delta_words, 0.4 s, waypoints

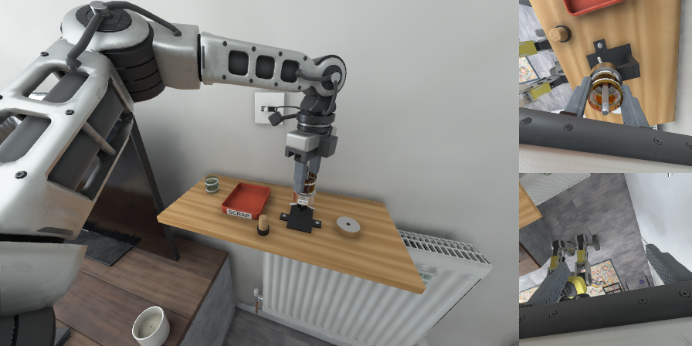R 486 -29 -10, 0 100 0, 88 0 -47, 110. L 105 203 338, 0 100 0, 72 0 69, 41. Base. Head 28 28. Camera 1270, 0 47 88, 100 0 0

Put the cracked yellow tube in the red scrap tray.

R right 0 L up 29 close 40 B500500500 E499500
